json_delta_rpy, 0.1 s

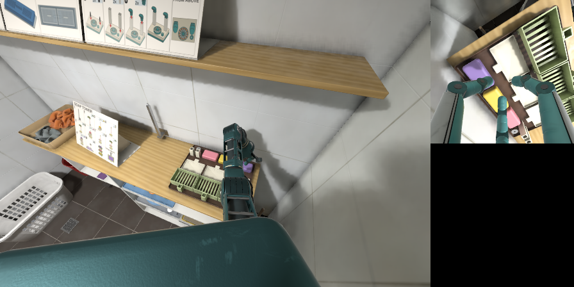R 231 521 928, -4 -7 -100, -100 -5 4, 40, tips 0 -28 152, 25 14 153, -24 14 152. Base. Head 83 49. Camera 40 78 1622, 8 65 -75, 99 -12 0

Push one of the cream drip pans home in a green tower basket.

{"arm": {"position": {"x": 0.0, "y": -0.3, "z": -9.7}}}
